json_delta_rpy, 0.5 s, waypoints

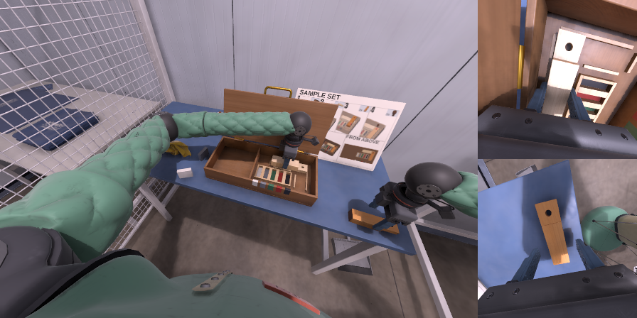R 443 -395 62, 0 0 -100, -99 16 0, 70. L 644 -101 42, 0 0 -100, -99 12 0, 39. Base. Head 12 48. Camera 139 11 590, 66 14 -74, 20 -98 -1

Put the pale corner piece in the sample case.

{"right": {"position": {"x": 0.2, "y": -0.8, "z": 0.6}}, "left": {"position": {"x": 0.0, "y": 0.0, "z": -8.0}, "rotation": {"roll": 0.2, "pitch": 0.4, "yaw": 0.5}, "grip": 0.27}}
